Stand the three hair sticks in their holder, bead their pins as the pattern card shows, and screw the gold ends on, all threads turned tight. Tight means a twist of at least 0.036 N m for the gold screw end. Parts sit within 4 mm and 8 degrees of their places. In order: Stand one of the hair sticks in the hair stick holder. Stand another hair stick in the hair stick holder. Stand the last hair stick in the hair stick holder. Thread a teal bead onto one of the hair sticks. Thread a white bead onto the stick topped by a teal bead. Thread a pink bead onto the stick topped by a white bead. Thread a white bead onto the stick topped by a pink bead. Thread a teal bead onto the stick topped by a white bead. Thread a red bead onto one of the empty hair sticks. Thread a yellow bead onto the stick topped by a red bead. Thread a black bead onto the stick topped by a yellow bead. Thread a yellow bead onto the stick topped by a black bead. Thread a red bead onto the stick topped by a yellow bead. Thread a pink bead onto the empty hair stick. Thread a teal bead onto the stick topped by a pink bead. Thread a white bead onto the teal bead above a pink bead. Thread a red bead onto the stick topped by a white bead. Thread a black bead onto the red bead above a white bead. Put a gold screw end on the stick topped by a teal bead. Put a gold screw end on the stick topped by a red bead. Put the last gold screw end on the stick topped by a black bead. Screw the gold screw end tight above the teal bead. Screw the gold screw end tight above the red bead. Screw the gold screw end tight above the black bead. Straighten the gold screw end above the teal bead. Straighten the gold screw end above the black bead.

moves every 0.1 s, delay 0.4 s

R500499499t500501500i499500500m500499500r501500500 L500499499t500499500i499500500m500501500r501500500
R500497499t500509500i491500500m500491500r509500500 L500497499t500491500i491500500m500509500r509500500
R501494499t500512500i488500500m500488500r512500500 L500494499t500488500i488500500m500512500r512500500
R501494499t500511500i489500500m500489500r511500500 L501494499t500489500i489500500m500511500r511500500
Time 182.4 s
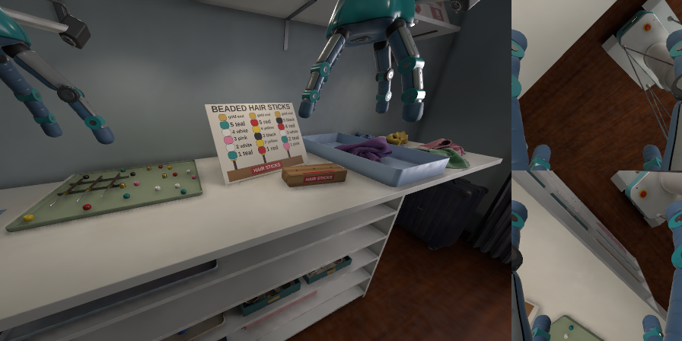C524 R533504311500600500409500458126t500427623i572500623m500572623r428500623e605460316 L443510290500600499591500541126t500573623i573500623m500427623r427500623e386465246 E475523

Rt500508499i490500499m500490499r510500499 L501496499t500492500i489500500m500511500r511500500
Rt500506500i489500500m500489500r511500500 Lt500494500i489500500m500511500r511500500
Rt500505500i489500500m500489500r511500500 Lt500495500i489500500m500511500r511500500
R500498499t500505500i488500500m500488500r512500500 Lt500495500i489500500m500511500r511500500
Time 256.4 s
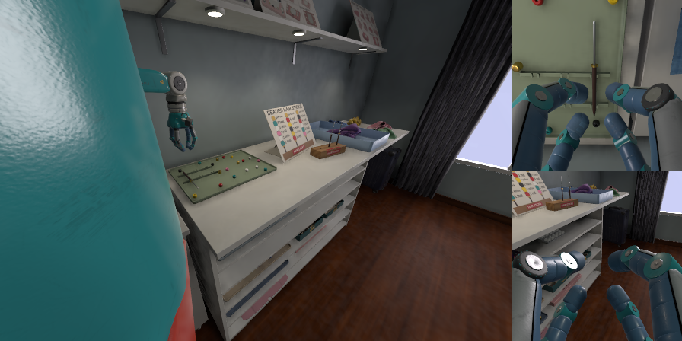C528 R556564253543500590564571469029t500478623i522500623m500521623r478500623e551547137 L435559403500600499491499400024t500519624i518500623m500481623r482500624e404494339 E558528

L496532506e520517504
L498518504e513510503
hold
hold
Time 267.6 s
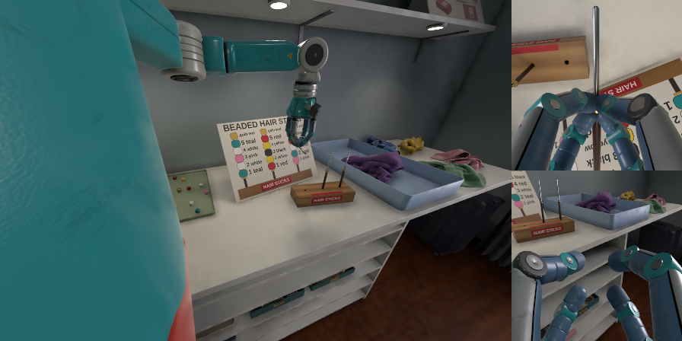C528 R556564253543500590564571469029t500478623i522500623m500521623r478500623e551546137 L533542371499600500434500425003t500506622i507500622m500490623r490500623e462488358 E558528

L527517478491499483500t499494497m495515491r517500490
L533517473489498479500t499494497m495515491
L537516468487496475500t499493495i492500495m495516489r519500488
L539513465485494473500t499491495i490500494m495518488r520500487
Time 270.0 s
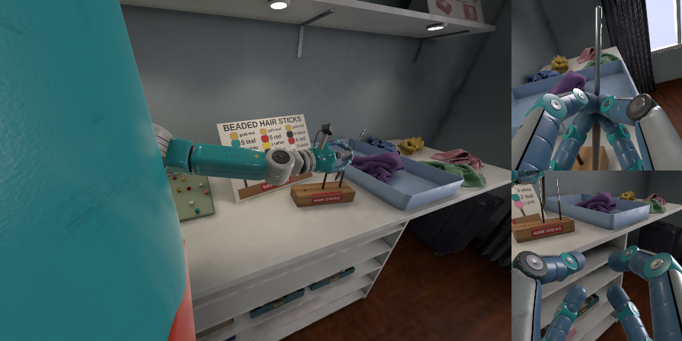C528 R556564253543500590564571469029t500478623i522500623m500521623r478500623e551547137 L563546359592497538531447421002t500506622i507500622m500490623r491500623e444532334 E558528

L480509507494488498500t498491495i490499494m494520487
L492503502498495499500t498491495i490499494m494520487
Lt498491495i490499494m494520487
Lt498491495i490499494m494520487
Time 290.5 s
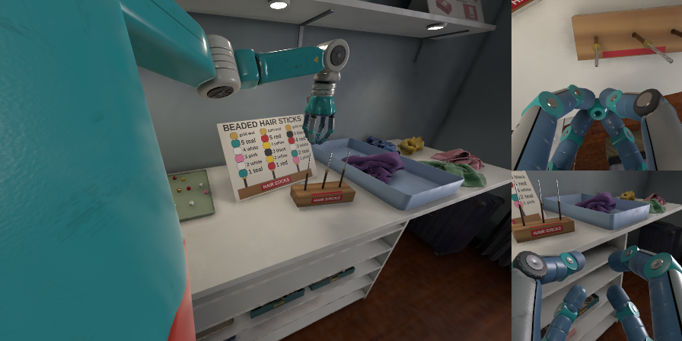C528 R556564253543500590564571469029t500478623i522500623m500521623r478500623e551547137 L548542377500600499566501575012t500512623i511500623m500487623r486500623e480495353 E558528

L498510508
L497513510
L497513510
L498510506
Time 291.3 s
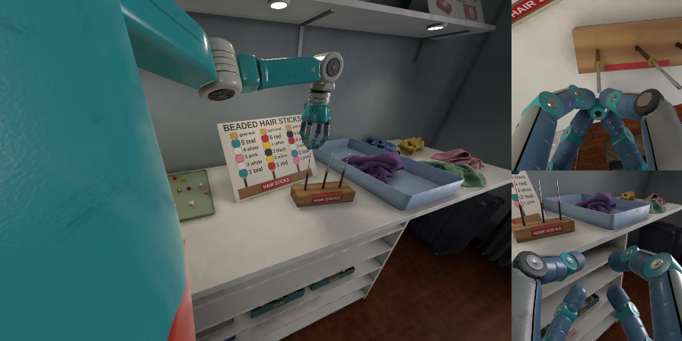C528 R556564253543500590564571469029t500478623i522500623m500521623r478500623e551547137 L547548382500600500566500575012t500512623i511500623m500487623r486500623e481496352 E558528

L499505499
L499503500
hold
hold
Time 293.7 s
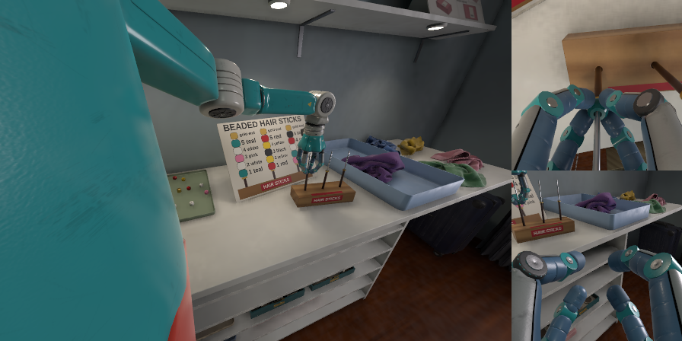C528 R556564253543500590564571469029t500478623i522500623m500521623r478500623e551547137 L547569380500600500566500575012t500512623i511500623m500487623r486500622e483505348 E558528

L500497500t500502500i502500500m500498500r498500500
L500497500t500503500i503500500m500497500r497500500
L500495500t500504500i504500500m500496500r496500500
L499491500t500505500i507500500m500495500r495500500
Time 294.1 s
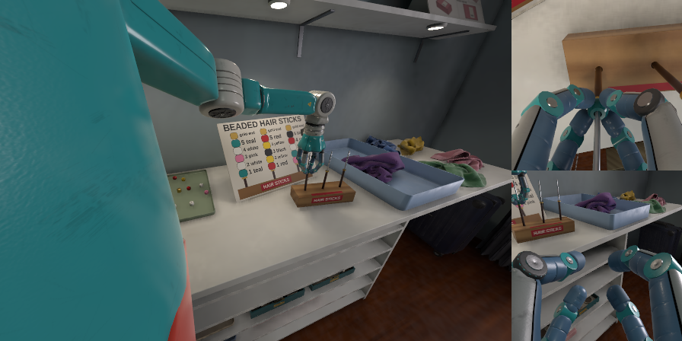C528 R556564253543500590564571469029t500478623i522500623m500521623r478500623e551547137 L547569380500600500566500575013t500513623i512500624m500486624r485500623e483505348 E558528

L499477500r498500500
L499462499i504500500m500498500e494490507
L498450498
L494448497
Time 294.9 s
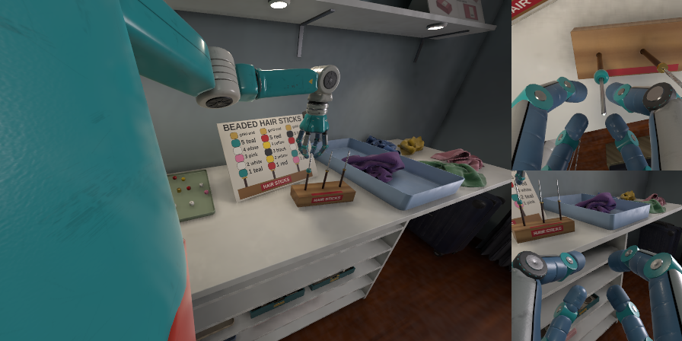C528 R556564253543500590564571469029t500478623i522500623m500521623r478500623e551547137 L546551380500600500566500575026t500519623i520500623m500480624r480500623e480500351 E558528

L449484480e444483505
L449485480e445477502
L449485481
L449486481
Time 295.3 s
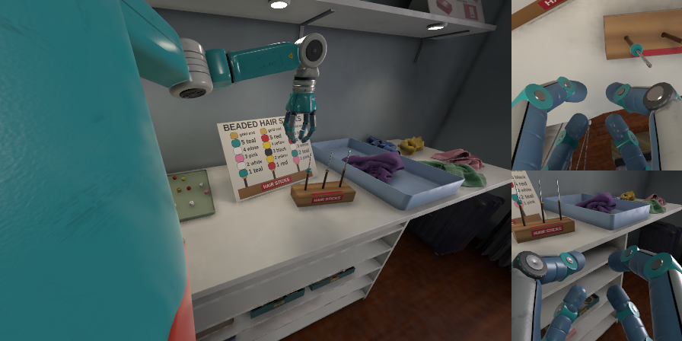C528 R556564253543500590564571469029t500478623i522500623m500521623r478500623e551547137 L531539375500600501566499575026t500519623i520500624m500480624r480500623e465496356 E558528

L449488484e450471489
L450492488e450469484
L456499495e460466483
L462505501500500501500e469471484
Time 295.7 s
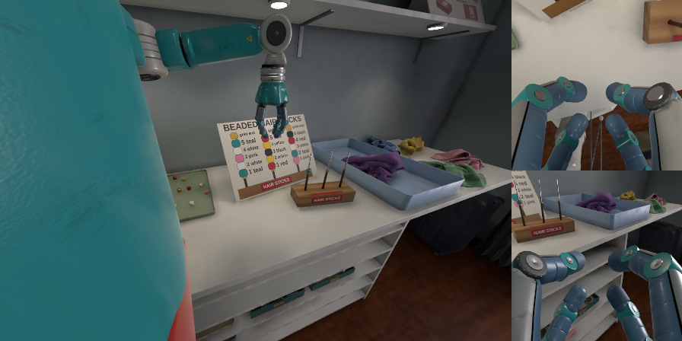C528 R556564253543500590564571469029t500478623i522500623m500521623r478500623e551547137 L509532367500600501566499575026t500519623i520500624m500480624r480500623e441487357 E558528

L466509504e473497485
L461510507e468521482
L451513510e462530475
L446514511
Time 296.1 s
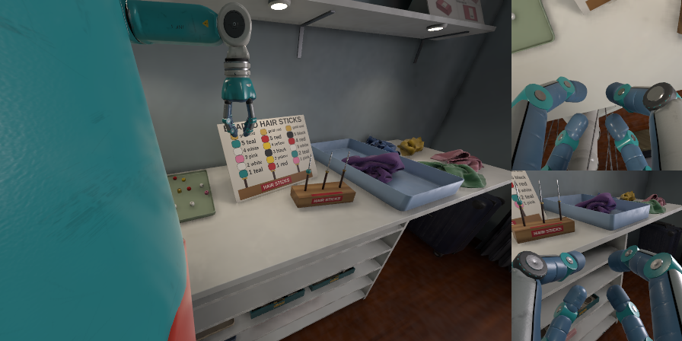C528 R556564253543500590564570469029t500478623i522500623m500521623r478500623e551546137 L489531363500600501566499575026t500519623i520500624m500480624r480500623e420474351 E558528

L446514510
L448514510
L448515510
L456524509
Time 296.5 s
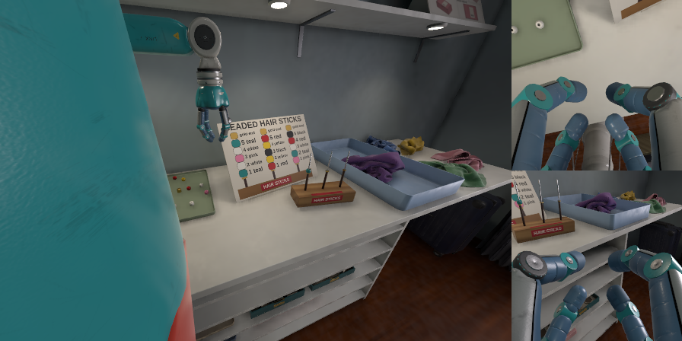C528 R556564253543500590564571469029t500478623i522500623m500521623r478500623e551546137 L471536366500600500565499576026t500519623i520500624m500480624r480500623e406478343 E558528

L468536506
L484546504
L494552502500499500500
L500554500e508519502
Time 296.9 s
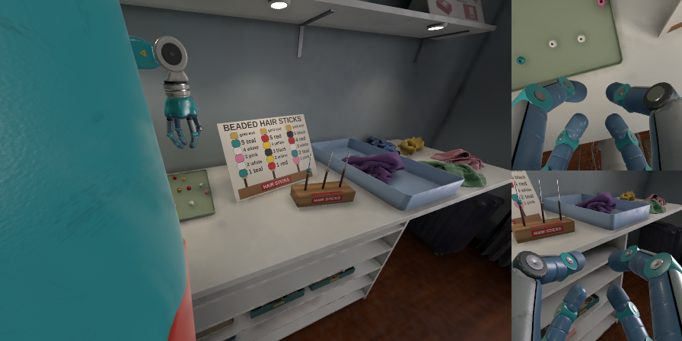C528 R556564253543500590564571469029t500478623i522500623m500521623r478500623e551547137 L449543371500600501565499576026t500519623i520500624m500480624r480500623e392486329 E558528

L500554500e510519504
L500549500e510522502
L500545500e510526499
L500527500
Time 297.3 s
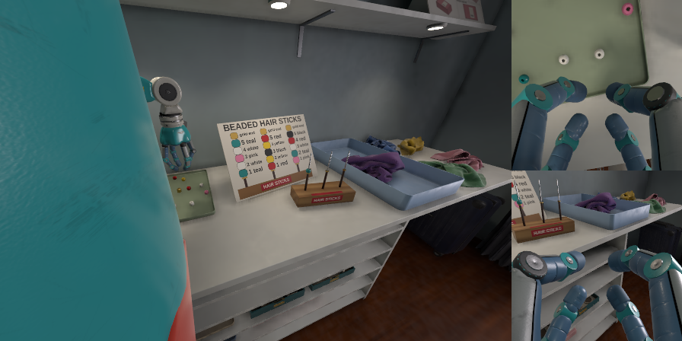C528 R556564253543500590564571469029t500478623i522500623m500521623r478500623e551547137 L442564372500600500565500576026t500519623i520500624m500480624r480500623e390493325 E558528

L500510499
hold
hold
L501509501
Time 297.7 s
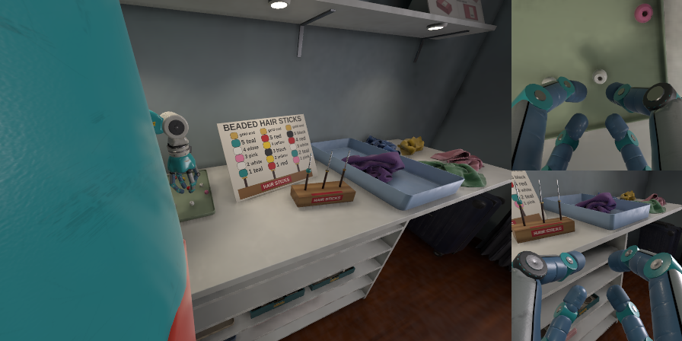C528 R556564253543500590564571469029t500478623i522500623m500521623r478500623e551546137 L443584372500600500565500576026t500519623i520500624m500480624r480500623e394503325 E558528

L501519501
L501521500499500501500
L501518501
L501516500
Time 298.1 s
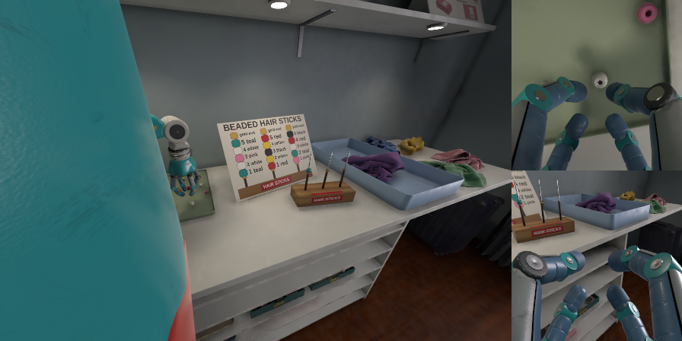C528 R556564253543500590564571469029t500478623i522500623m500521623r478500623e551547137 L443585372500600501565499576026t500519623i520500624m500480624r480500623e395504325 E558528

L500514500
L499508500
hold
hold
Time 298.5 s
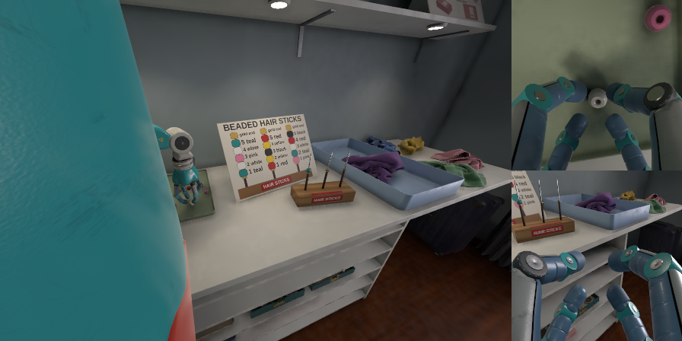C528 R556564253543500590564571469029t500478623i522500623m500521623r478500623e551547137 L443595372499600500565501576026t500519623i520500624m500480624r480500623e398509326 E558528

hold
L500499500t500496500i495500500m500505500r504500500
Lt500495500i494500500m500506500
Lt500495500i494500500r505500500
Lt500495500i494500499m500506499r505500500
Lt500495500i494500499m500506499r505500500
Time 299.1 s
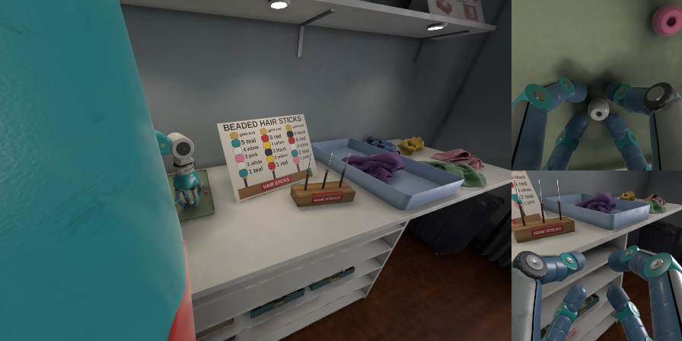C528 R556564253543500590564571469029t500478623i522500623m500521623r478500623e551547137 L443598372499600500565501576026t500519623i520500623m500480623r480500623e399512325 E558528

Lt500495500i494500500m500504500r505500500
Lt500498499i497500499m500503499r503500499
Lt500495497i493500496m500508496r507500496
L500497499i493500495m500508495
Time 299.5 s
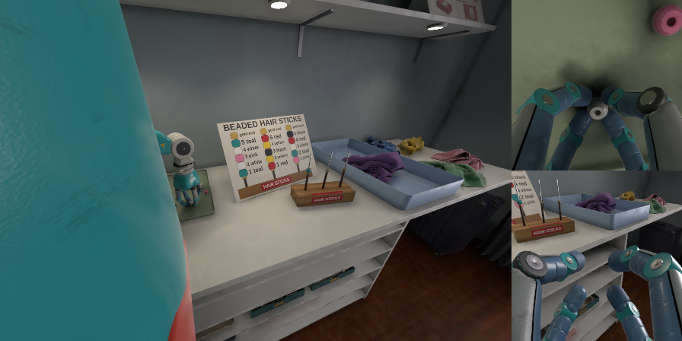C528 R556564253543500590564571469029t500478623i522500623m500521623r478500623e551547137 L443598372499600500565501576015t500514623i514500624m500486623r485500623e399512325 E558528

L500484500t500495497
L500468500
L500455500
L501450499e487473501
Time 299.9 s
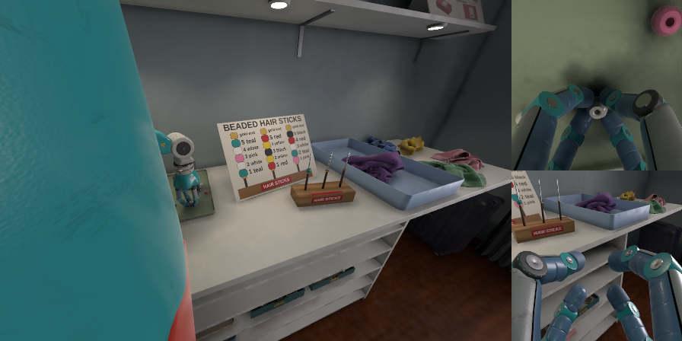C528 R556564253543500590564571469029t500478623i522500623m500521623r478500623e551547137 L443598372499600500565501576012t500513624i512500624m500487624r486500624e399512325 E558528

L508450497
L517453495
L529460494
L539468492
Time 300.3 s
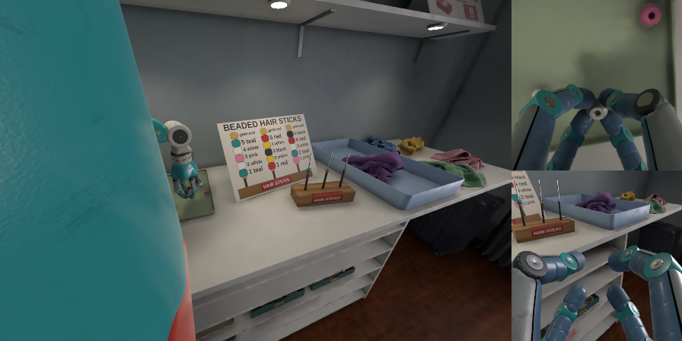C528 R556564253543500590564571469029t500478623i522500623m500521623r478500623e551547137 L443586372499600500565500576012t500512623i512500623m500487623r487500623e396504326 E558528

L543473490
L544475490
L545475489
L545475490
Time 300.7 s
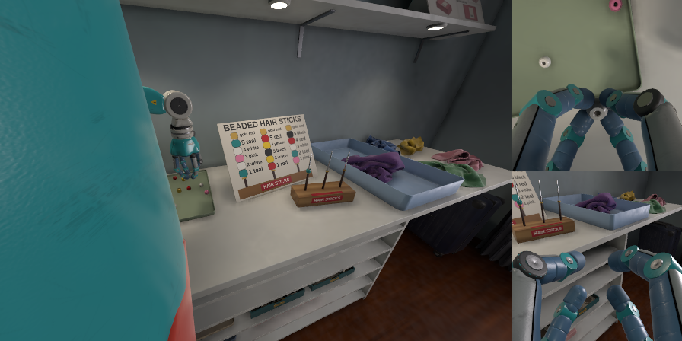C528 R556564253543500590564571469029t500478623i522500623m500521623r478500623e551547137 L450567371499600500565500576012t500512623i512500623m500487623r487500623e394495329 E558528

L545476490
L546476490e535507521
L547478493500500499500e539511519
L548481497
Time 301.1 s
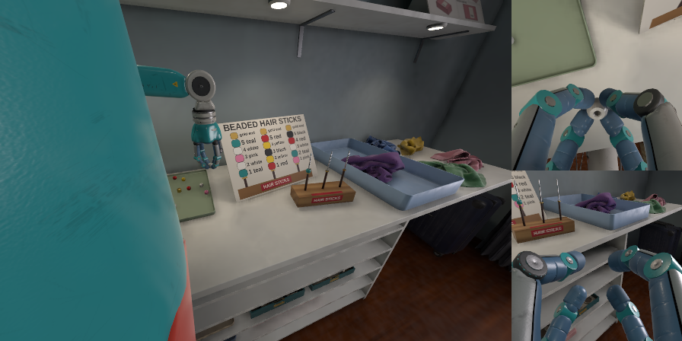C528 R556564253543500590564571469029t500478623i522500623m500521623r478500623e551547137 L469556366499600500565501576012t500512623i512500623m500487623r487500623e404494339 E558528

L549486503e547505518
L550490507e550500517
L550493512e551504512
L549496515e550502509
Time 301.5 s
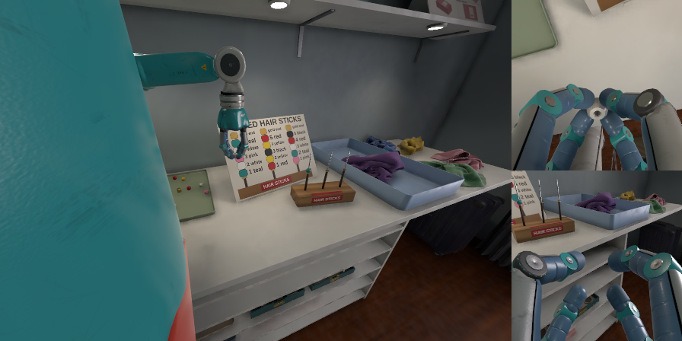C528 R556564253543500590564571469029t500478623i522500623m500521623r478500623e551547137 L489546362499600500565501576012t500512623i512500623m500487623r487500623e419496348 E558528

L549498516500501499500e549497507
L549498517i494500498
L549498517
L548498516
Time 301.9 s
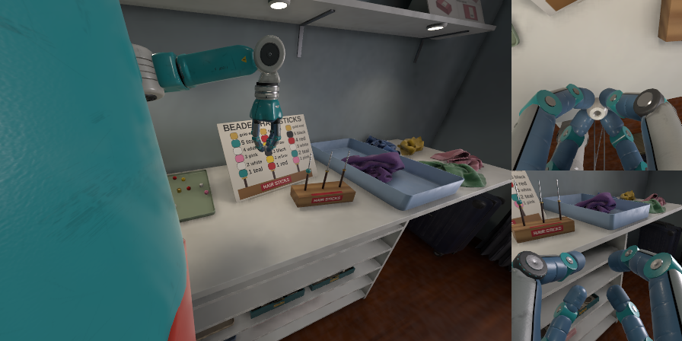C528 R556564253543500590564571469029t500478623i522500623m500521623r478500623e551547137 L511542365499600500565501576012t500512623i512500623m500487623r487500623e440498355 E558528

L544498515
L537499513
L521499508
L507498502
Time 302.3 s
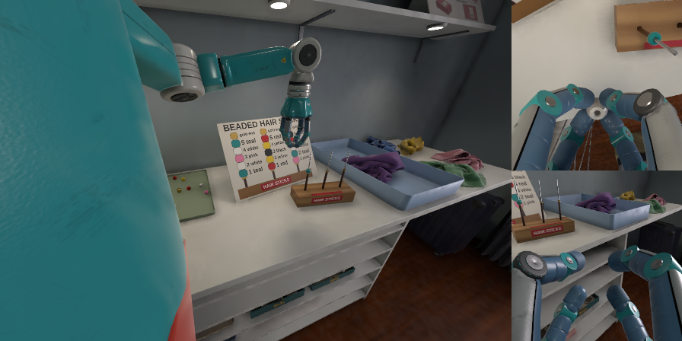C528 R556564253543500590564571469029t500478623i522500623m500521623r478500623e551547137 L532542372499600499566501575012t500512623i512500623m500487623r487500623e462498356 E558528

Li494500497m500506498
hold
L499501501
L499510506
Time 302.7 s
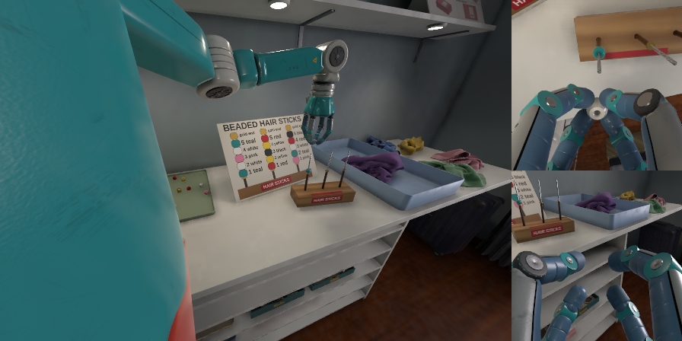C528 R556564253543500590564571469029t500478623i522500623m500521623r478500623e551547137 L548542378499600500566501575012t500512623i512500623m500487623r487500623e480495353 E558528

L498519510
L498517507m500507497
L499510502
L500506500
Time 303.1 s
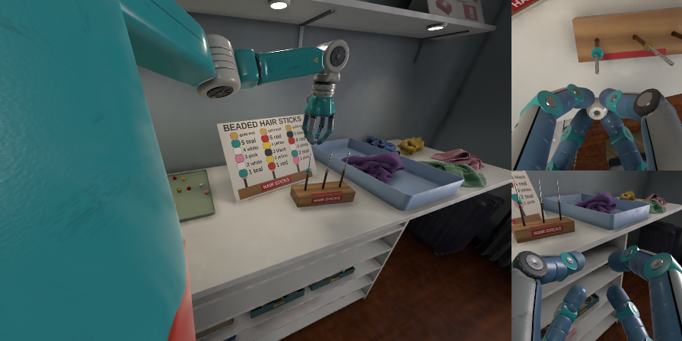C528 R556564253543500590564571469029t500478623i522500623m500521623r478500623e551547137 L548542378500600500566500575012t500512623i512500623m500487624r487500623e480495353 E558528

L500506499
L500507499
L499506500
L499503500
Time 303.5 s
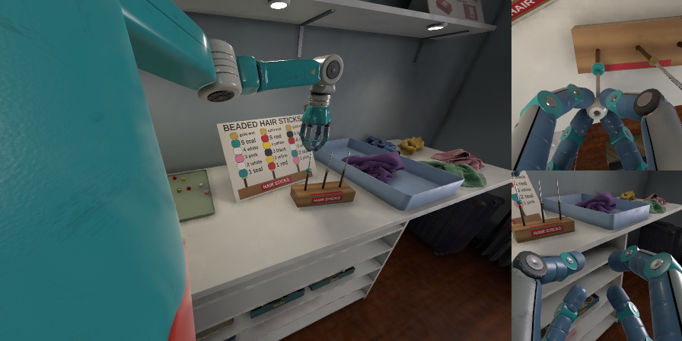C528 R556564253543500590564571469029t500478623i522500623m500521623r478500623e551547137 L547549381500600500566500575012t500512623i512500623m500487624r487500623e481497352 E558528

hold
hold
hold
L500508500
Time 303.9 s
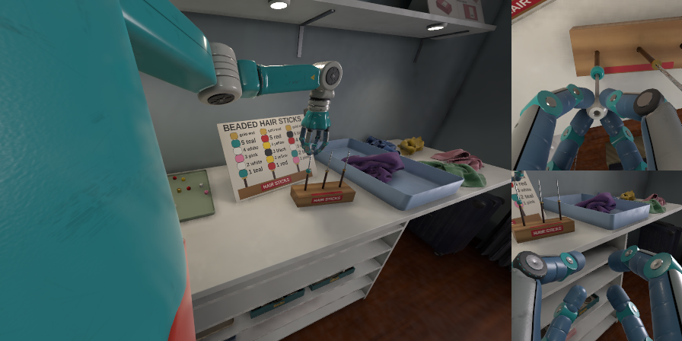C528 R556564253543500590564571469029t500478623i522500623m500521623r478500623e551547137 L548552381500600500566500575012t500512623i512500623m500487624r487500623e481498352 E558528

L499518500
L499524499
L499523500
L500519500
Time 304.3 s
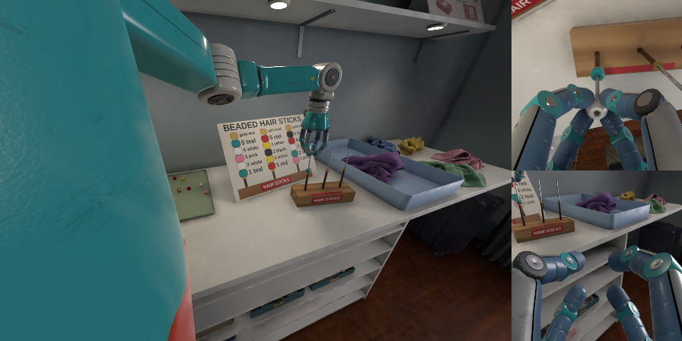C528 R556564253543500590564571469029t500478623i522500623m500521623r478500623e551547137 L548553381500600500566500575012t500512623i512500623m500487624r487500623e481499352 E558528

L500513500
L499506500
L499501499
hold
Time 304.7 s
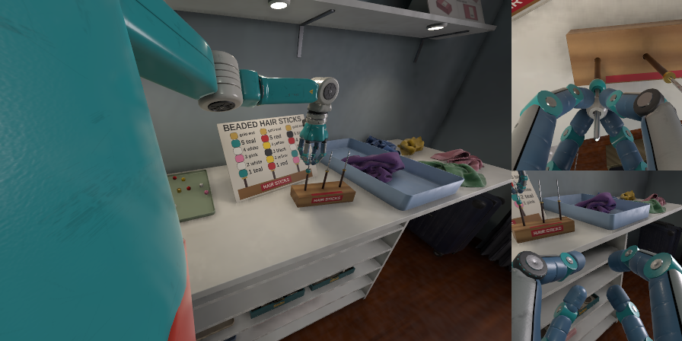C528 R556564253543500590564571469029t500478623i522500623m500521623r478500623e551547137 L547562380500600500566500575012t500512623i512500623m500487624r487500623e482502350 E558528

hold
L500498500t500497498i495500497m500506497r505500498
Lt500499499i498500499m500502499r502500499
L500497499t500501500i501500500m500499500r499500500
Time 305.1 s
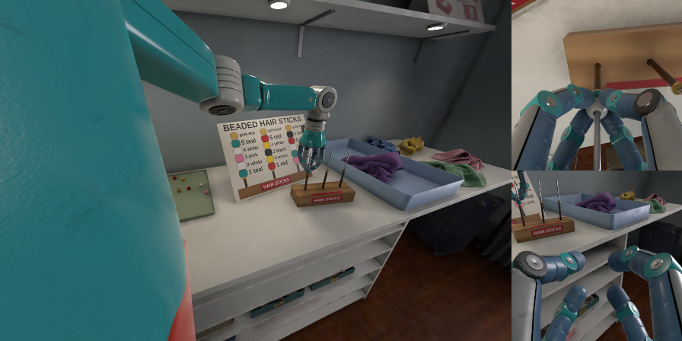C528 R556564253543500590564571469029t500478623i522500623m500521623r478500623e551547137 L547566381500600500566500575012t500512623i512500623m500487624r487500623e483504349 E558528

L500497499t500502500i502500500m500498500r498500500
L499495500t500503500i503500500m500497500r497500500
L499491500t500504500i504500500m500496500r496500500
L499477500t500505500i506500500m500495500r496500500
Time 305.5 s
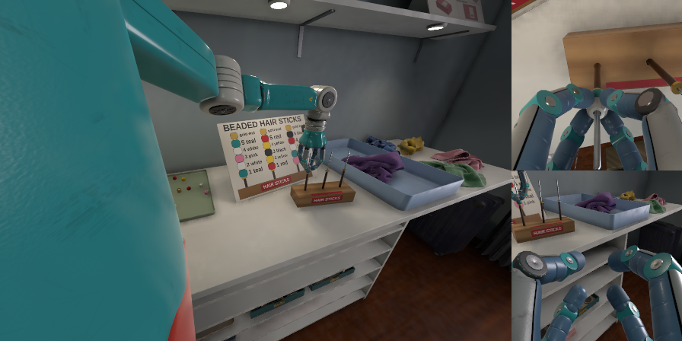C528 R556564253543500590564571469029t500478623i522500623m500521623r478500623e551547137 L548566381500600500566500575013t500513623i512500623m500487624r486500623e483504349 E558528

L499463499
L494453498e491486509
L487452497e484487510
L471463493
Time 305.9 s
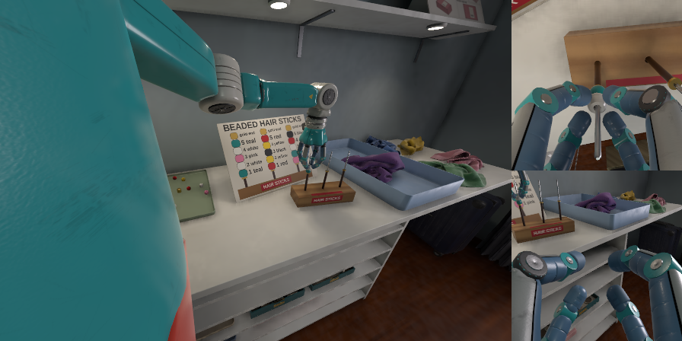C528 R556564253543500590564571469029t500478623i522500623m500521623r478500623e551547137 L547563380500600500566500575020t500517623i516500623m500483624r483500623e483503349 E558528

L457478490500499500500
L448486488
L447488487499499501500
L448488487499499501500
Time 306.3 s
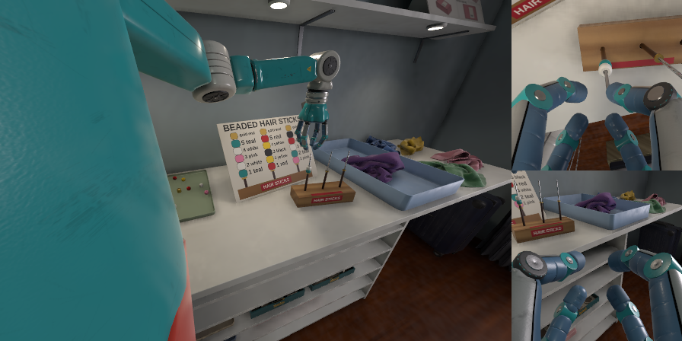C528 R556564253543500590564571469029t500478623i522500623m500521623r478500623e551546137 L544545380500600500566500575026t500520623i520500623m500480624r481500623e478497353 E558528

L449488488e447488498
L448488488500499500500e447483495
L447489488e445477491
L449489488499499500500
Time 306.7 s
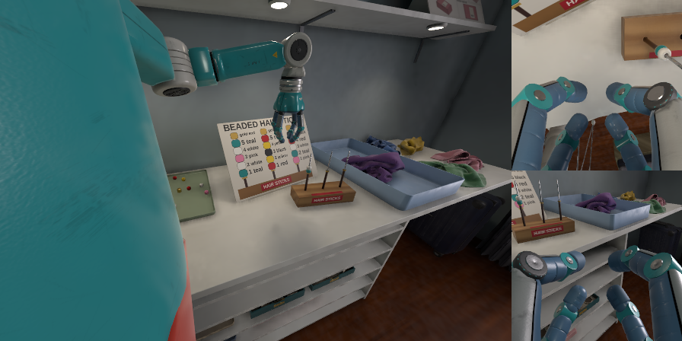C528 R556564253543500590564571469029t500478623i522500623m500521623r478500623e551547137 L522539375500600500565500576026t500520623i520500623m500480624r481500623e456495357 E558528

L451488489499499500500e451455485
L458490490e460454483
L466493491e471476484
L468495493e471502483
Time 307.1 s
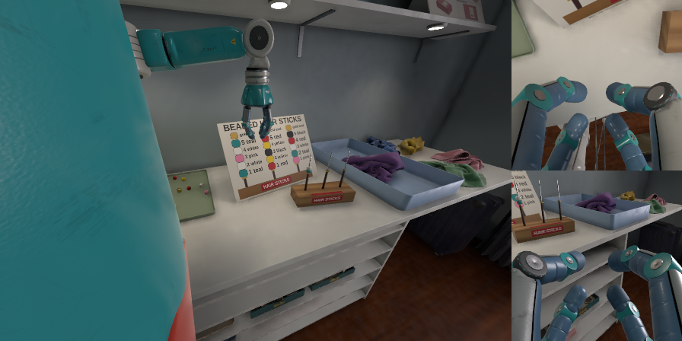C528 R556564253543500590564571469029t500478623i522500623m500521623r478500623e551547137 L500534370500600501564499577026t500520623i520500623m500480624r481500623e432487355 E558528

L463498497e469520481
L453502502e463526474
L447506506500499501500
L447509509500498501500
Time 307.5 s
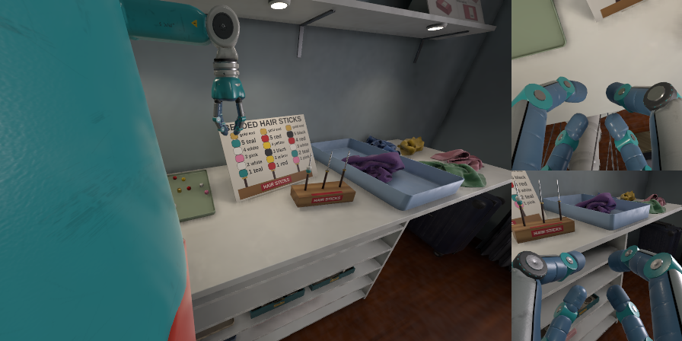C528 R556564253543500590564571469029t500478623i522500623m500521623r478500623e551546137 L483530366500600500563500578026t500520623i520500623m500480624r481500623e414471348 E558528

L448510511
L448510511
L447510510
L448510509500499500500
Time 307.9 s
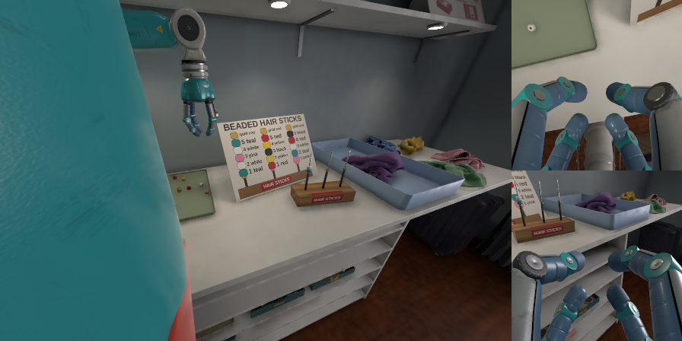C528 R556564253543500590564571469029t500478623i522500623m500521623r478500623e551547137 L463532367500600500562500578026t500520623i520500623m500480624r481500623e400481338 E558528

L448510510e486510475
L449510510500499501500e489509478
L448511510e490505480
L449511510
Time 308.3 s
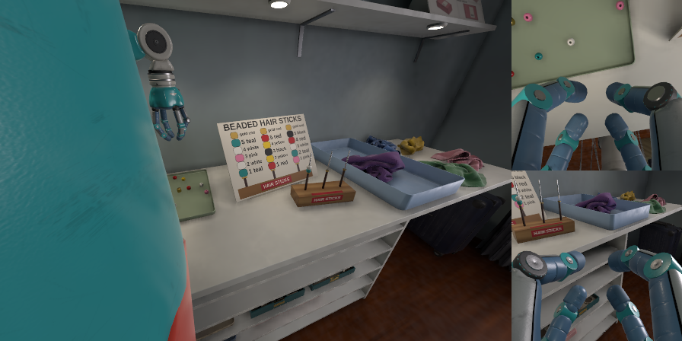C528 R556564253543500590564571469029t500478623i522500623m500521623r478500623e551547137 L440536372500600500561500579026t500520623i520500623m500480624r481500623e388488325 E558528

L456520508500499500500
L469533506
L482544504
L493550502501499500500
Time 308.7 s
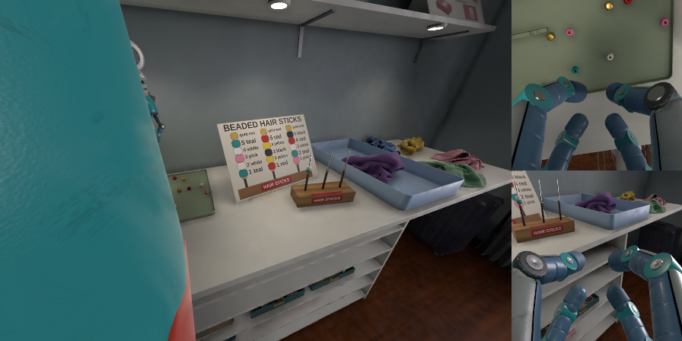C528 R556564253543500590564570469029t500478623i522500623m500521623r478500623e551547137 L418542376500600500560500580026t500520623i520500623m500480624r481500623e383492315 E558528

L499552500
L501553500500499501500
L501550501500499501500
L501545501
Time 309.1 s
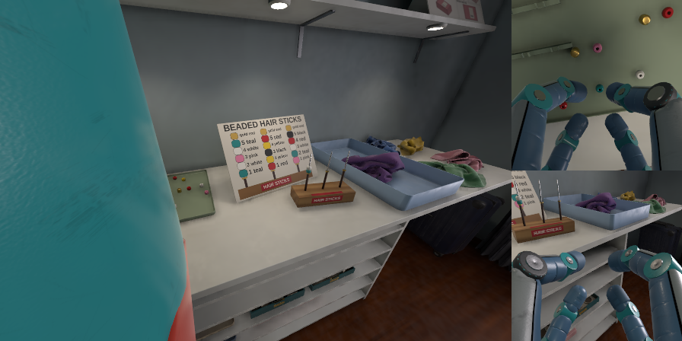C528 R556564253543500590564571469029t500478623i522500623m500521623r478500623e551547137 L406557378500600500559500580026t500520623i520500623m500480624r481500623e382496311 E558528

L500531499
L500512499
hold
hold
